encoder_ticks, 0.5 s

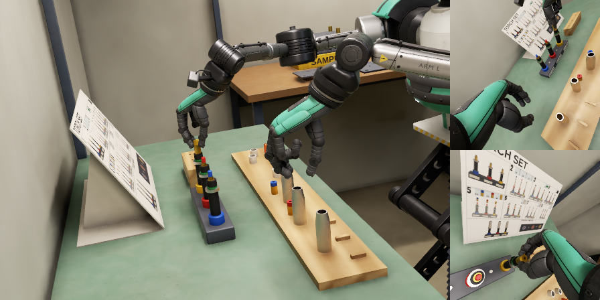R joints 94 13 -79 64 46 -100 91, 648 -87 140, 0 1 -100, 70 -72 -1, 7, tips 14 35 124, 24 57 125, 6 57 125, -10 42 56, -22 42 51. L joints 86 73 -66 106 89 -67 2, 522 287 180, 0 0 -100, -87 50 0, 23, tips 15 -27 124, 24 -66 126, 7 -65 126, -10 -40 66, -21 -39 59. Torso joints 251. Base. Camera 774 1107 519, -15 -93 -32, -97 20 -12
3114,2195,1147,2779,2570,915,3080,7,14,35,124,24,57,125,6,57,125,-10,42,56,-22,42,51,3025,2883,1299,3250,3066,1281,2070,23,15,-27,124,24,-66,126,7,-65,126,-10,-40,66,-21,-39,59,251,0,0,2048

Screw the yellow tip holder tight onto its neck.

3152,2026,1117,2486,2601,822,3252,8,14,34,124,24,58,125,7,58,124,-10,42,56,-21,42,51,3026,2883,1299,3250,3066,1280,2070,23,15,-27,124,24,-66,126,7,-65,126,-10,-40,66,-21,-40,58,251,0,0,2048
